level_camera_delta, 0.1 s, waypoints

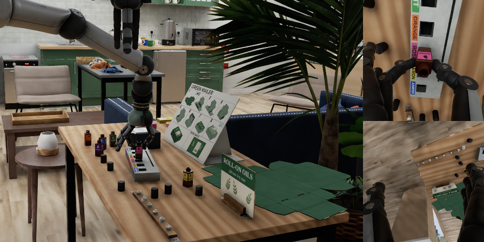R -131 68 1104, 0 100 0, -14 0 99, 126, tips 0 -75 145, 23 74 147, 0 74 147, -23 74 147. L -144 473 1624, -5 99 11, 97 3 22, 21, tips 0 21 144, 23 -79 145, 0 -18 146, -23 -79 145. Base. Camera 566, 1 22 97, 100 -3 0

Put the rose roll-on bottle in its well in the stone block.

R500500500500500500500 L502508494500499500486t500488496i500500500m500518492r500500500
